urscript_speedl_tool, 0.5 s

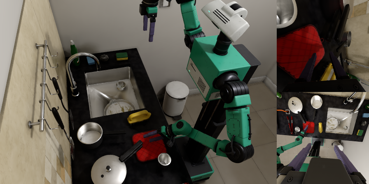R 61 539 832, 0 100 0, -25 0 97, 80. L 95 1091 604, -74 66 7, -66 -75 6, 45. Camera 2015, 2 75 66, 100 -3 0

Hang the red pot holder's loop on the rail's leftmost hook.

speedl(in_tool([0.000, 0.001, 0.000, 0.00, 0.00, 0.00]), a=5) # right
rq_move(0) # right
speedl(in_tool([0.004, -0.049, 0.052, 0.00, 0.08, -0.08]), a=5) # left
rq_move(112) # left
